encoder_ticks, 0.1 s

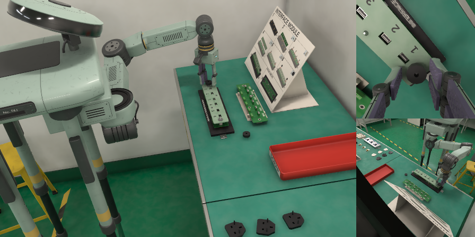R joints -88 103 79 99 75 99 125, 629 297 75, 0 0 -100, -66 75 0, 38. Torso joints 569. Base. Camera 253 -1074 939, 13 79 -59, 96 -24 -11
1052,3219,2941,3170,2905,3174,3472,38,569,0,0,2048

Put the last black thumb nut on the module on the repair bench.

1056,3199,2925,3173,2924,3194,3742,19,569,0,0,2048
